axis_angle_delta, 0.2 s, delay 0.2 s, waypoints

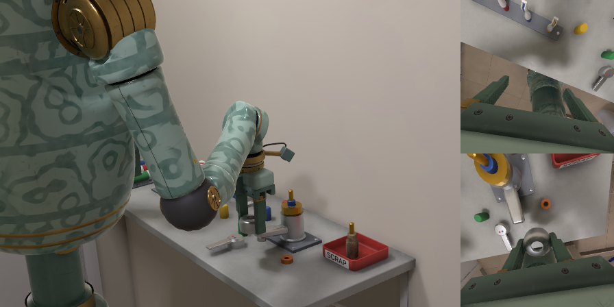R 366 -144 92, 1 1 -100, -17 -99 -1, 49. L 357 171 128, 0 0 -100, 0 -100 0, 110. Base. Camera -538 -1107 669, 63 71 -31, 73 -68 -7

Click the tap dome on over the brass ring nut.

right position: 7.2 0.7 5.1; rotation: -0.26 0.69 -0.67 0.6; gripper: 3.9
left position: 0.0 0.1 0.0; rotation: -0.62 -0.76 -0.16 0.3
base: 0.0 0.0 0.0
